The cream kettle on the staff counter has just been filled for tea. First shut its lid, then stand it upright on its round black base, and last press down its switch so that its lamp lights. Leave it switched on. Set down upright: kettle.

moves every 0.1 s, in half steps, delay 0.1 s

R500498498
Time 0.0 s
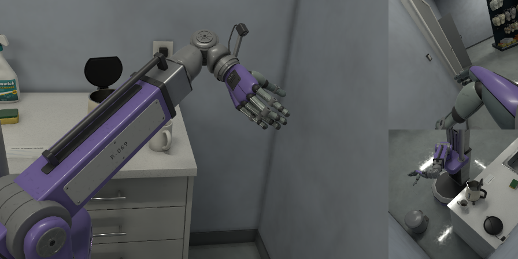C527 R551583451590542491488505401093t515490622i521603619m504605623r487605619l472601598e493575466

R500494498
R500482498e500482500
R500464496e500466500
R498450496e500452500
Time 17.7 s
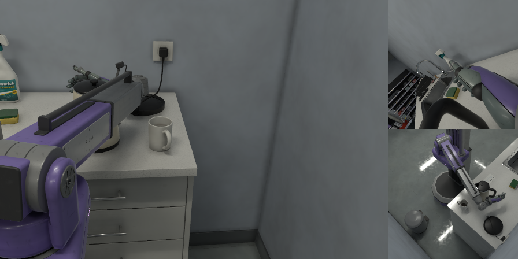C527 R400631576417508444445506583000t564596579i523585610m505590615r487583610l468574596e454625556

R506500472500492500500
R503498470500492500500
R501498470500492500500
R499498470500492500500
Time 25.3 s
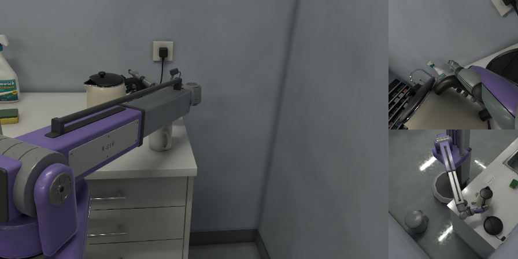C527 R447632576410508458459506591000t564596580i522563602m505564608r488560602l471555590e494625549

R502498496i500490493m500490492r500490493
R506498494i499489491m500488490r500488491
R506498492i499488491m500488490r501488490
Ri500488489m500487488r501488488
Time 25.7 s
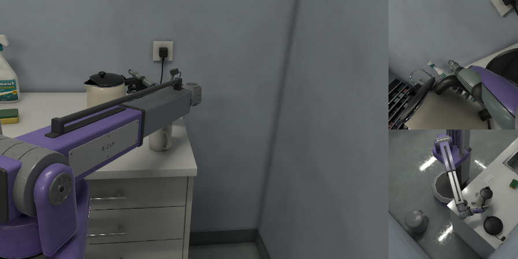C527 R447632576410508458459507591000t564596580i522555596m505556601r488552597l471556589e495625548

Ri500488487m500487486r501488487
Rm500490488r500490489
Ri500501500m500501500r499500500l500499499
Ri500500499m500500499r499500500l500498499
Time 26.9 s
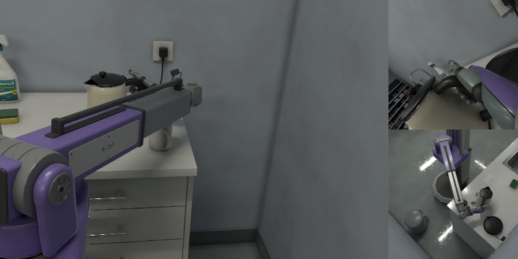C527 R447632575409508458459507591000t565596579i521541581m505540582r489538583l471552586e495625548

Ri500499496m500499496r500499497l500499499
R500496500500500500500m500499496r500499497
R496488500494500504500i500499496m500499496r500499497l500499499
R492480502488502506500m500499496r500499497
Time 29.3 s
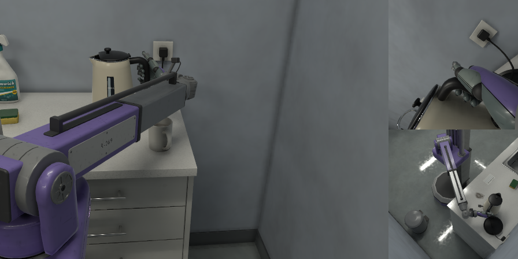C527 R449616601401487498497506600000t554600578i521539581m505535573r489533570l471546581e490621550

R507498542496540508500r500500497
R507498546496540510500i501499493m500500496l500499499
R505500552498540510500m500500496r500500497l500499499
R505502558498536508500
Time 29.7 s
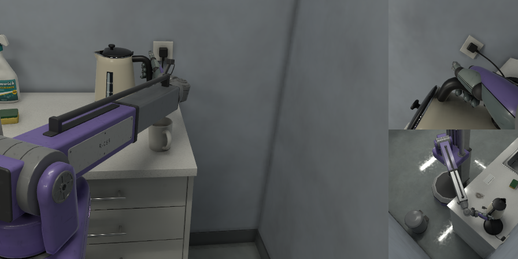C527 R451617611404485522522506597000t554600578i521538580m505534572r489532569l472545580e484623548

R505504558498534508500m500500496r500500497l500499499
R503502550498528508500r500500497l500499499
R501500538498522508500
R500496522498514506500m500500496r500500497l500499498
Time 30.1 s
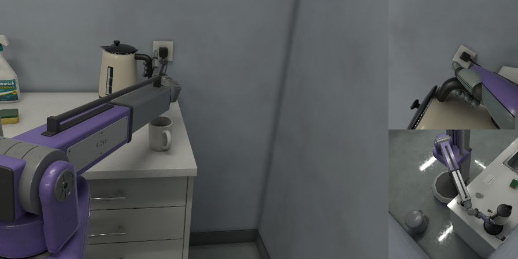C527 R453619624412483544544507590000t554600578i521538580m505534572r489532569l472544578e476625553

hold
R498492498
Rl500499498
R498492498500500508500
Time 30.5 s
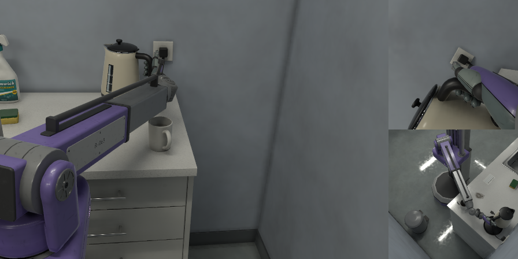C527 R453620626414483548547508588000t554600578i521538580m505534572r489532568l472543577e475625553

Rm500500496r500500497
Rl501499498
R502496498500502506500m500500496r500500497
R510500502500506506500
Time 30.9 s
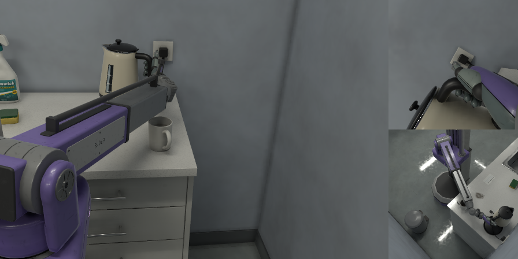C527 R453620626414482548547508588000t554600578i521538580m505534572r489531568l472542575e475625553

R520504508500510506500l500499498
R526506510500512506500
R528508508500512506500m500500496r500500497
R528504502500510506500i501500493l500499498
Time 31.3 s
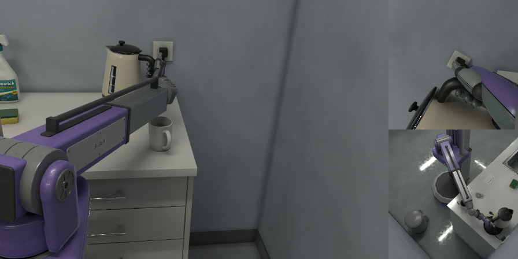C527 R456622628417481553552508585000t554600578i521538579m505533571r489531567l472541573e476627554

R528498498500508506500
R526494492
R526494490500502506500
R526494490l500499498
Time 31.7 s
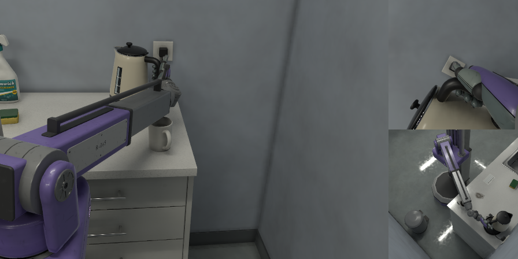C527 R463623628420481557557508582000t554600578i521538579m505533571r489531567l472541572e479629552

R526494490500502506500r500500497
R526494490m500500496
R524494490
R524492490
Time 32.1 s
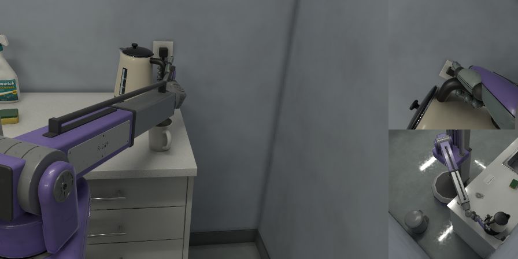C527 R467624627421481558557509581000t554600578i521537579m505533571r489531567l472540571e482629551

R522492490
R522494490
R522494490r500500497
R522494490
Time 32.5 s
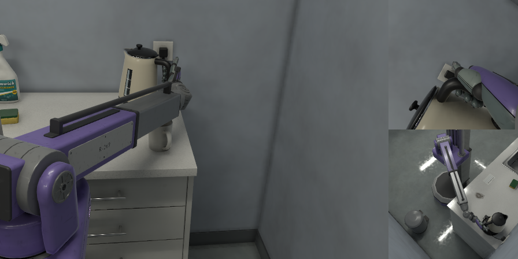C527 R472624625421481558557509581000t554600578i521537579m505533571r489531567l472540571e486629550

R520492490
hold
R504492496
hold
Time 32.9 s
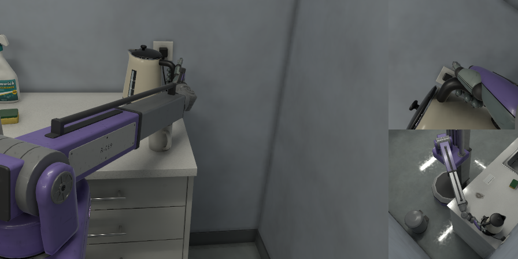C527 R476624624421481558557509581000t554600578i521537579m505533571r489531567l472540571e490630549

Ri501500494
hold
hold
hold
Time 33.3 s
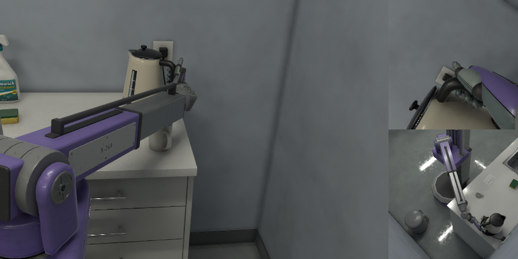C527 R476624624421481558557509581000t554600578i521537579m505533571r489531567l472540571e490630549

R496490496
hold
hold
hold
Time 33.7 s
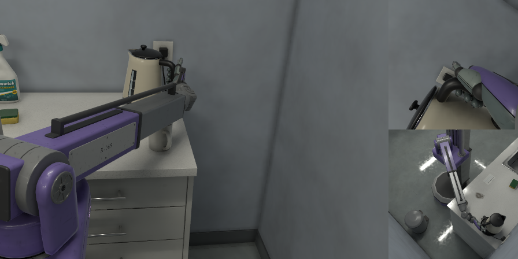C527 R476624624421481558557509581000t554600578i521537579m505533571r489531567l472540571e490629548

R488486502
R480478506500500504500
R474466508
R480458504500500502500
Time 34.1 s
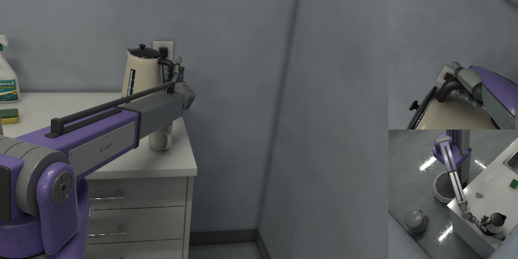C527 R474623625421481558557509581000t554600578i521537579m505533571r489531567l472540571e488628549

R494452498500500502500r500500497
R514454490500500500500m500500496
R530464483500500500500
R540478479
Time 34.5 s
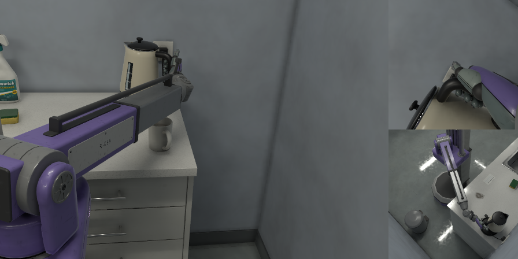C527 R473616625420483558558507581000t554600578i521537579m505533571r489531567l472540571e487622549

R538494479498500502500
R532504483
R522514490500500502500r500500496
R512522494
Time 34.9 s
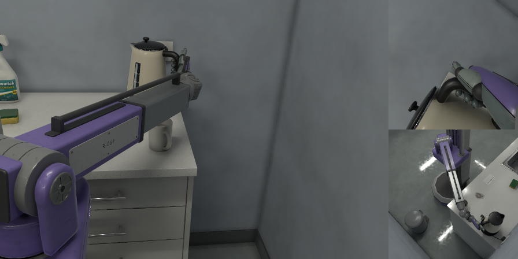C527 R480615622420486558558507581000t554600578i521537579m505533571r489531567l472540571e494620546

R502524496
R496522496500500504500t503499501m500500496
R498512496t505498501i501500494
Rt507497502
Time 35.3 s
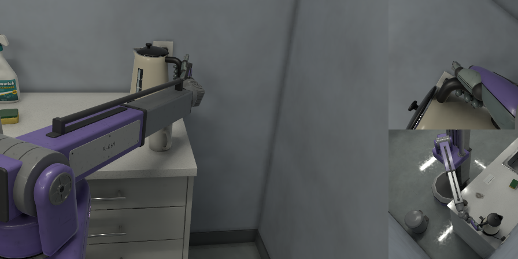C527 R482620621420486558558506581000t555600578i521537578m505533570r489531566l472540571e495625546

Rt508497501m500500496
Ri500500494
Rm500500496
R498496500
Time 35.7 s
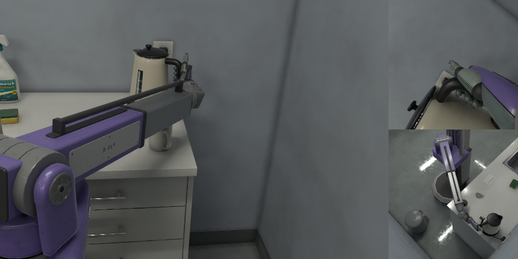C527 R482621621420486558558505581000t564596579i521537578m505533570r489530566l472540571e495626546

R496496506i501500494
R496498510498500502500m500500496
R496500514
R498498512i501500494m500500496
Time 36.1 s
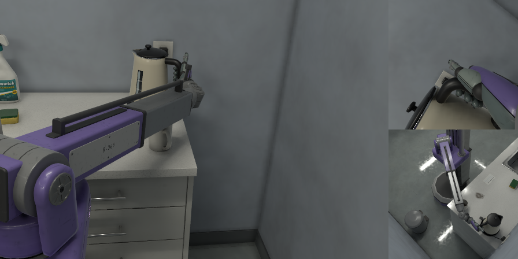C527 R482622622420486558558506581000t565596579i521536577m505532570r489530566l472540571e495626547

R498500512
R496500510498500502500
R496500510
R496498508m500500496
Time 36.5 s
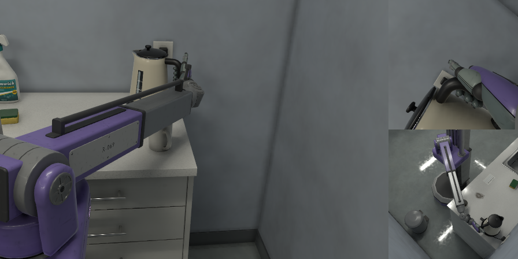C527 R481623625419487558558506582000t565596579i521536577m505532569r489530566l472540571e495627550

R498496504
hold
Rm500500495
hold
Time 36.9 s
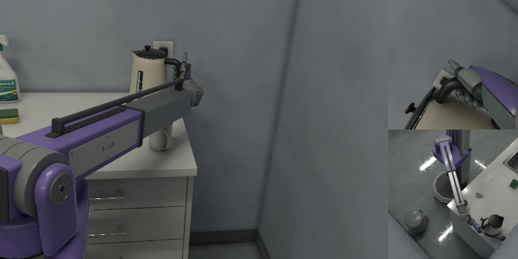C527 R481623627419488558558506582000t565596579i521536577m505532569r489530566l472540571e495627552

hold
R500498498
R500502498
R500506498
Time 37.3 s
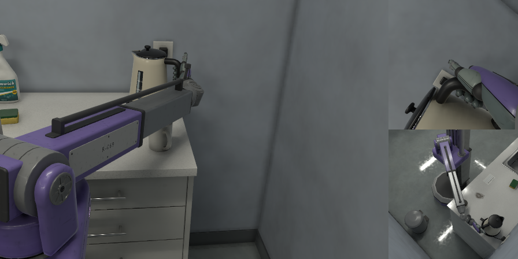C527 R481623627419488558558506582000t565596579i521536577m505532569r489530566l472540571e495627552

R500508498
R500508498i500500494
R498494498
Rt499500501
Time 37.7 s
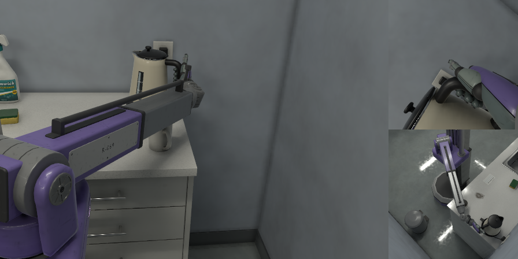C527 R482625626419488558558506582000t565596579i521536576m505532568r489530566l472540571e496628552

hold
hold
R498496498
hold
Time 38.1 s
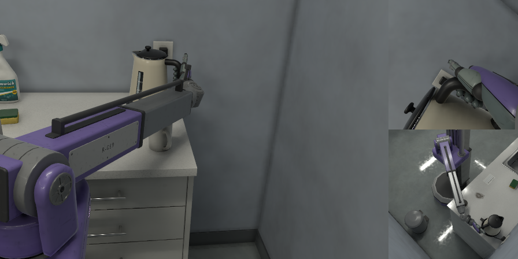C527 R481624627419488558558506582000t565596579i521536576m505532568r489530566l472540571e496628552

R500494498500500506500
hold
R500494498500500504500
hold
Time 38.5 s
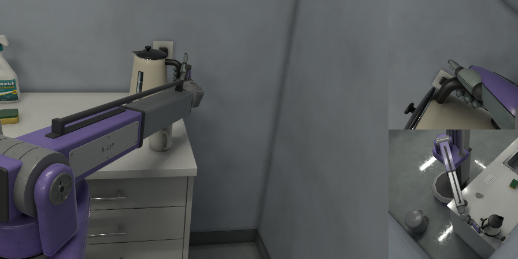C527 R481624627419487558557506582000t565596579i521536576m505532568r489530566l472540571e496628552

R500494498500500506500
hold
Rr500500497
Ri501500494
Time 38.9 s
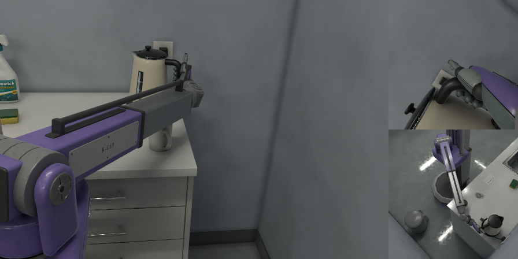C527 R481624627419487558557507582000t565596579i521536576m505532569r489530565l472540571e496628552

hold
Rr500500496
hold
hold
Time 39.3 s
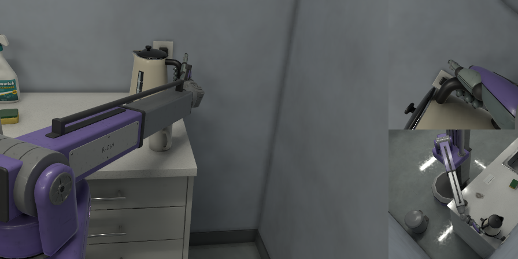C527 R482624627419487558557507582000t565596579i521536576m505532569r489530565l472540571e496628552

hold
R498498496500500500500i501501500m500501502r500501503l500501502
Ri501515520m500515528r499513527l499509513
Ri501536531m500545545r498541542l497526523
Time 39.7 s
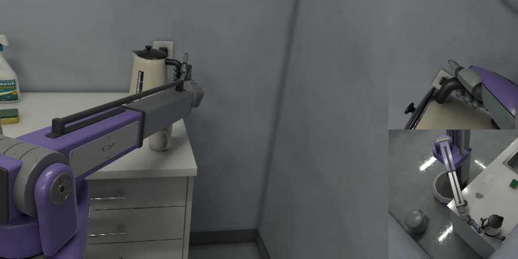C527 R482624627419487558557506582000t565596579i521536576m505532569r489530565l472540571e496628552

Ri503549529m500557540r498551539l496531521
Rm500547521r498541521
Rm500524505l498511503
Ri500508500m500509501r499511501l499508501
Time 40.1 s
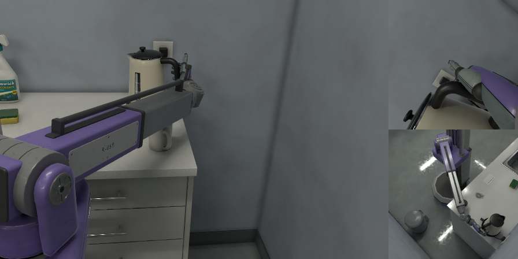C527 R481624627419487558557507582000t564596580i523580609m505584615r487576610l469569595e496628552

Rl499505501
hold
Ri500501500
hold
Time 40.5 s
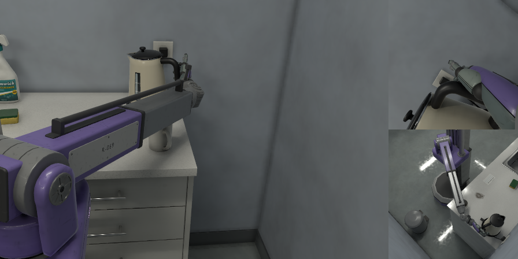C527 R481624627419487558557507582000t564596580i523588609m505592616r486587611l467576596e496628552

hold
hold
R524498486500500496500
R548500473
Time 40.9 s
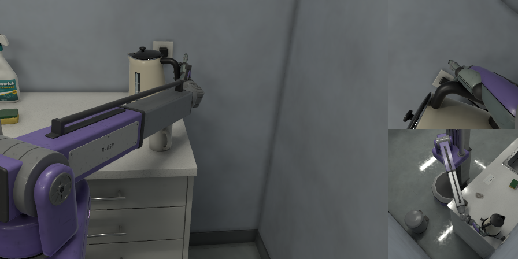C527 R481624627419487558557507582000t564596580i523588609m505592616r486587611l467576596e496628552

R573498459500502496500
R575500451496502494500
R551504443484502478500
R517510440471502462500
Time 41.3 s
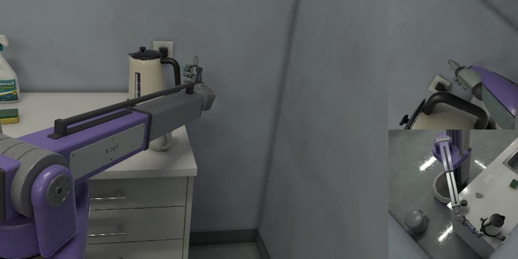C527 R493624620420490559558506581000t564596580i523588609m505592616r486587611l467576596e506627546

R483514442465504453500
R471514448463506449500
R459516455465506447500
R455516459467504445500
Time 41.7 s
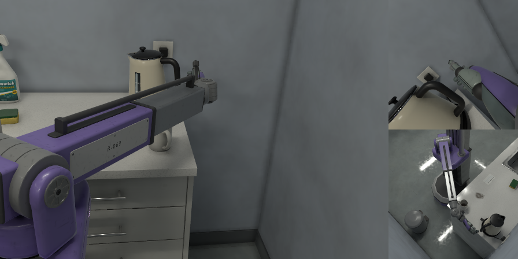C527 R493629609423525559562506578000t564596580i523588609m505592616r486587611l467576596e503615535

R449520463471504442500
R447520465473504440500
R441522465477504438500
R437522467481502436500
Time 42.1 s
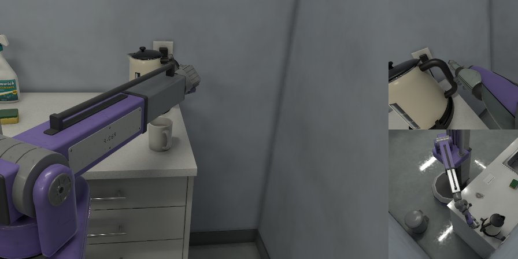C527 R485634602442562553566497575000t564596580i523588609m505592616r486587611l467576596e487605529

R435524469485500436500
R433526471487498436500
R433528469491494436500
R433532471493492438500
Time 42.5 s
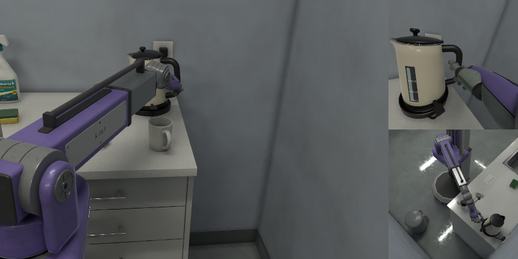C527 R472641594480587544560475576000t564596580i523588609m505592616r486587611l467576596e460605524

R444542477495492446500
R456554485497492458500
R474560494498494476500
R488554500498496490500
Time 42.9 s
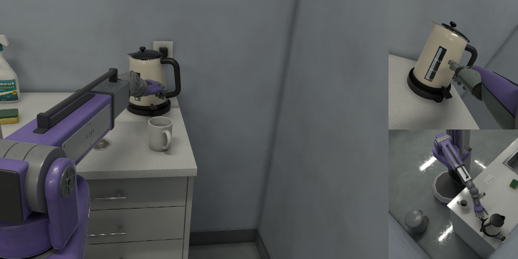C527 R464648591506591542546460579000t564596580i523588609m505592616r486587611l467576596e448612521

R498532502
hold
R502500498
hold
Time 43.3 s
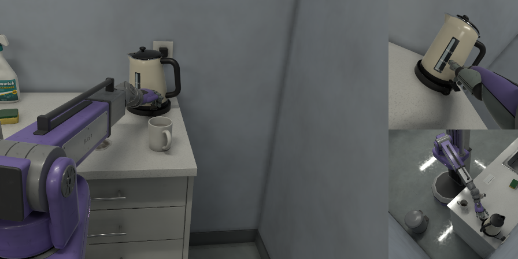C527 R462656591509591541543459581000t564596580i523588609m505592616r486587611l467576596e446618521

hold
R500498498
hold
R502498500
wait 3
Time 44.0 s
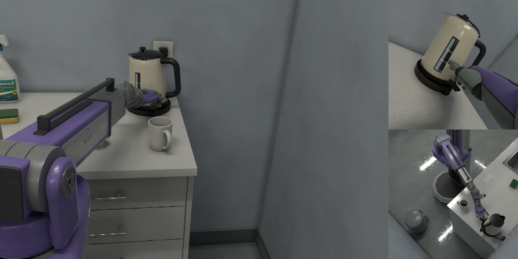C527 R463656591509591541543459581000t564596580i523588609m505592616r486587611l467576596e446618522

R500500498
R500502498
R502506500
R502508502
R502510502
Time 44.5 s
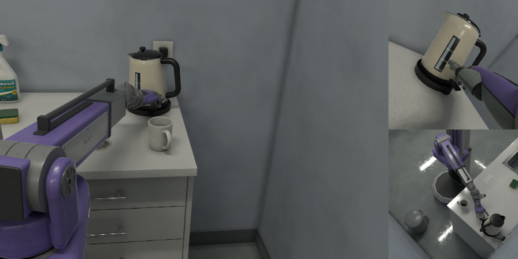C527 R463657591509591541543459581000t564596580i523588609m505592616r486587611l467576596e446619522

R502508500
R502508498
R500508498
R500510498
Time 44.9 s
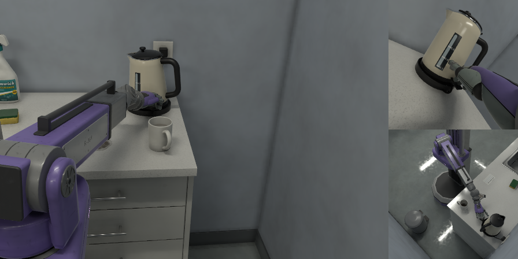C527 R463659592509591541543459581000t564596580i523588609m505593616r486587611l467576596e447621522

R500510498
R502508498
R502508498
R500510498
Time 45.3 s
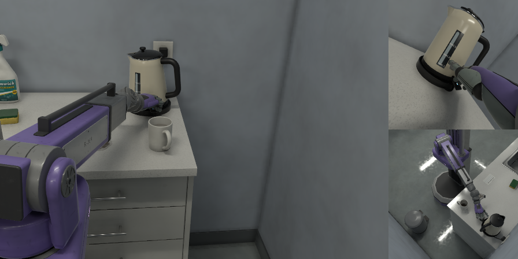C527 R463661592509591541543459581000t564596580i523588609m505593616r486587611l467576596e446623522

R500508500
R502498500500500500500
R502496500
Rm499499501
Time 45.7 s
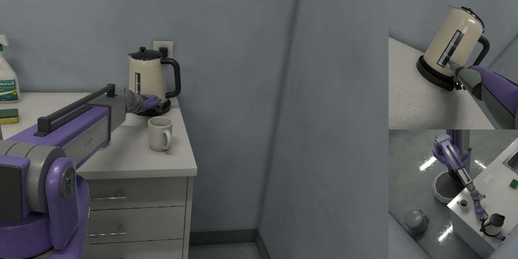C527 R463661592510590542542458580000t564596580i523588609m505593615r486587611l467576596e446623522

hold
hold
hold
R500476498
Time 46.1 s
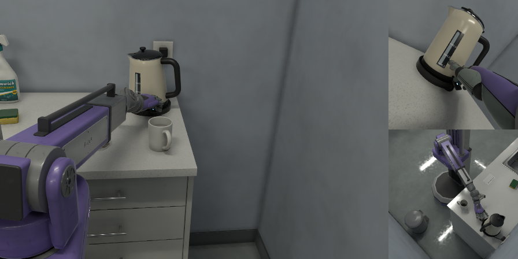C527 R463661592510590542542458580000t564596580i523588609m505593616r486587611l467576596e446623522

R500452496
R502430488
R504422478
R505418464m501500500
